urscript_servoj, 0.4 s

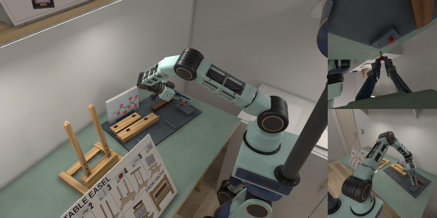R joints -8 63 -25 79 -18 80 137, 433 -228 101, -63 -52 -57, 64 -77 -1, 15. Torso joints 434. Base. Camera 114 847 1003, 29 -70 -66, -91 -41 4
servoj([-0.1348, 1.0995, -0.4442, 1.3720, -0.3181, 1.3915, 2.3947])
rq_move(228)
set_torso([0.434])
set_base([0.000, 0.000, 0.0000])

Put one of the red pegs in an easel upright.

servoj([-0.1360, 1.0981, -0.4445, 1.3744, -0.3182, 1.3906, 2.3956])
rq_move(255)
set_base([0.008, 0.028, -0.0155])
